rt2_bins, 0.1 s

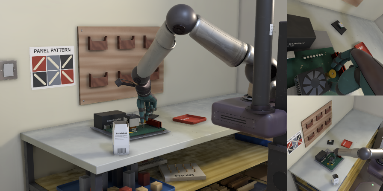R 533 180 59, 0 0 -100, 68 -73 0, 34, tips 15 22 124, 24 71 125, 6 71 125, -9 40 66, -21 39 60. Base. Camera -819 1132 445, 81 -57 -17, -58 -82 0

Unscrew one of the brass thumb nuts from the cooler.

0 128 128 128 128 128 128 164 128 128 128 128 128 128 128 128 128 128 128 128 128 128 128 128 128 128
